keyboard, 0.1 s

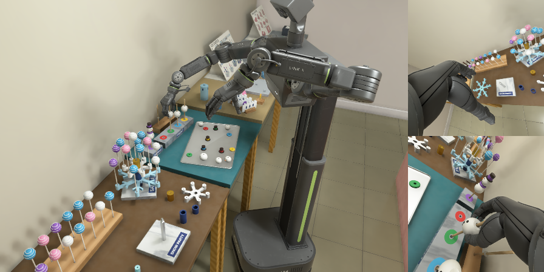R -186 924 1608, 2 100 1, -60 2 -80, 31, tips 12 17 104, 20 60 105, 5 61 105, -9 35 48, -18 34 43. L 65 526 922, 0 100 0, 99 0 16, 81, tips 13 10 103, 18 -89 104, 3 -90 105, -11 -90 102, -24 -88 86. Base. Camera 1058, 0 56 83, 100 0 0

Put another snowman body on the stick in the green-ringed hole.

R> f2 w1 x15
